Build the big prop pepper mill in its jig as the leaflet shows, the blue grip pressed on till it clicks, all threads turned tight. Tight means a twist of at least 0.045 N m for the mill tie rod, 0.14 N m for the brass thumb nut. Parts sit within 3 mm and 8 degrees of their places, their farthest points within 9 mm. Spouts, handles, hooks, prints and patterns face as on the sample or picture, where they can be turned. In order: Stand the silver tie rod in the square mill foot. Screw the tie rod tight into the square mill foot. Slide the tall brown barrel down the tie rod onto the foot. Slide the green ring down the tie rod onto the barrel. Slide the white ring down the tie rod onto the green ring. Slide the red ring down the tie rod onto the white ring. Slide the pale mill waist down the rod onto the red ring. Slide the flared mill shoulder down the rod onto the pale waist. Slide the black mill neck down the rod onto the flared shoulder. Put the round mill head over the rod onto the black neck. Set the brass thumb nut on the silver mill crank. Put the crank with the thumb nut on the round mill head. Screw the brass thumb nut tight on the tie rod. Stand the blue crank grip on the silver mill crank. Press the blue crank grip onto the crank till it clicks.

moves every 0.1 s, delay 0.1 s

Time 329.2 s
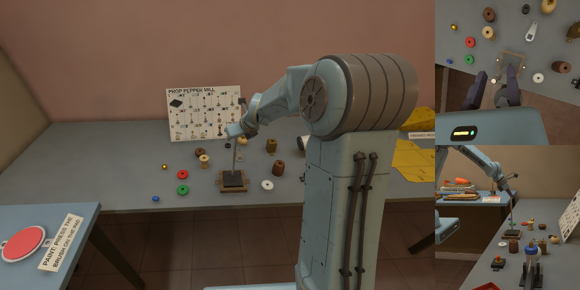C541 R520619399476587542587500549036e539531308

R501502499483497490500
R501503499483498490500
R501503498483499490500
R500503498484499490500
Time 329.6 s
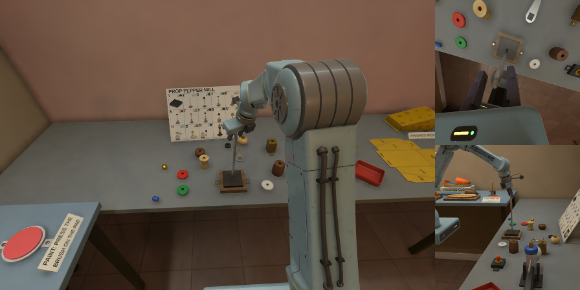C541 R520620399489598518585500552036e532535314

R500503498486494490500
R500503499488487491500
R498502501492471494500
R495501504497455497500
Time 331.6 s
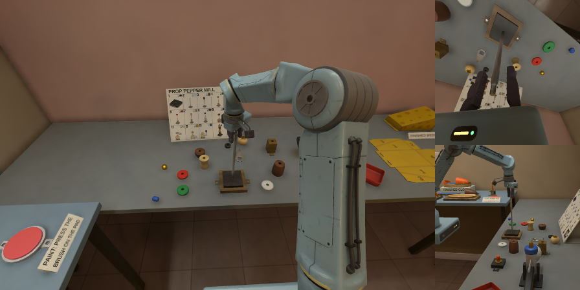C541 R514621392500600500442500418036e549541323

R507501498499446499500
R507501498499447500500
R508500500499448500500
R508500501500449500500
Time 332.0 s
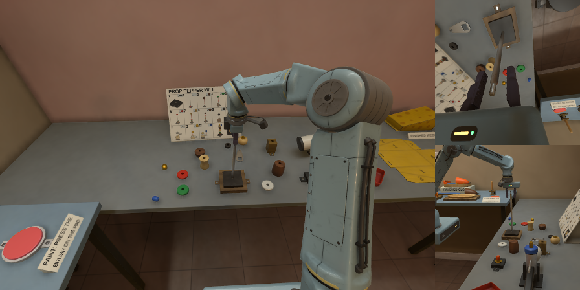C541 R517622391500600500518500402036e555542324

R506501503499449500500e521510508
R505501504499447499500e532520515
R505501506499447500500e538529520
R504501507499447500500e537535523
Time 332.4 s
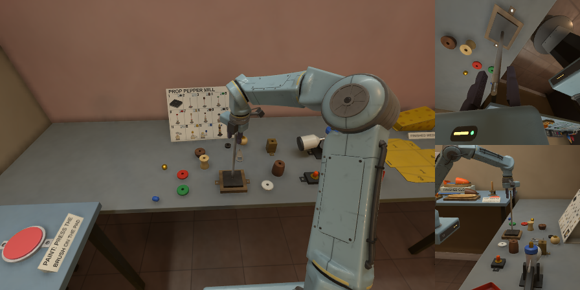C541 R520621393500600500582500443036e567550330

R503501507499453500500e528532520
R501500505500466500500e514519512
R500500502500479500500
R500500501500491500500
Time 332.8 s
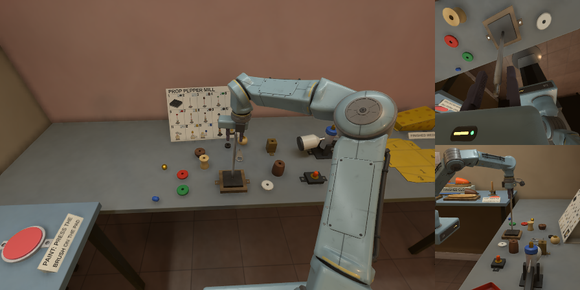C541 R521621395500600500600500493036e575559336

hold
hold
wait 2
R497500501500500500482
R494500502500500500464
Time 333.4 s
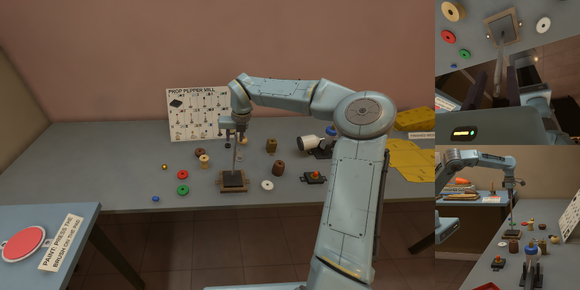C541 R521621395500600500600500494036e575559336

R494500501
R497500500500503500500
R499500499500522500500e486485492
R500500498500543500500e471470482
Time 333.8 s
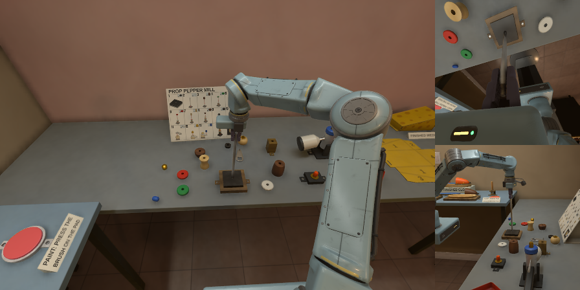C541 R519622396499600500599501489011e571557335

R500499498501552500500e469470481
R500499498501552499500
R499499499501551499500
R499499499501552499500
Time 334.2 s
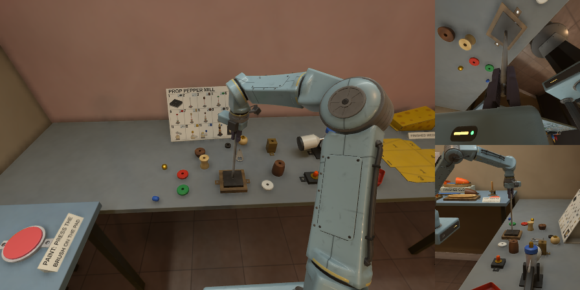C541 R518622395499600500565500424010e562548329

R499498499501551499500
R498498499501552499500
R498498500501554499500
R498498500501554500500e489495497
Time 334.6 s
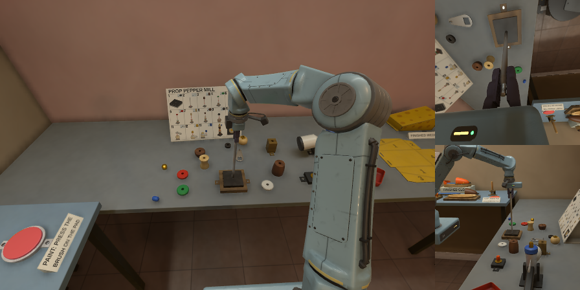C541 R517622394499600500493500400010e556544327

R498498501501554500500
R498498501501554500500
R498498502501554499500
R499498502501554500500
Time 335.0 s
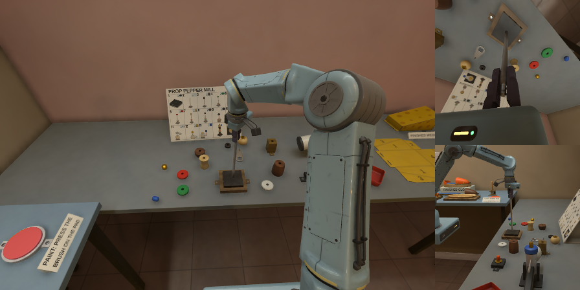C541 R517622395499600500423500436010e551543326

R500498503501553500500
R500497503501555500500
R500497503501555500500e489498498
R501497502501556500500
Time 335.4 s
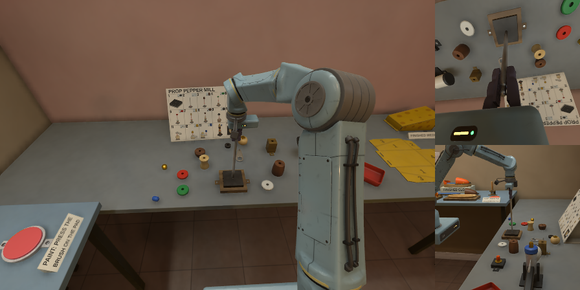C541 R516622396499600500401499512010e546542325

R502498502501556500500
R501498502500556500500
R502498501500557500500
R502498501500556500500
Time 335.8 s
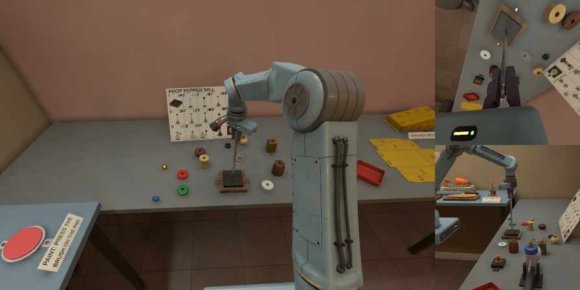C541 R517622397500600500443500582010e540541323

R503497500501557500500
R503498500501557500500e490498496
R503498499501556501500
R503498499500556501500
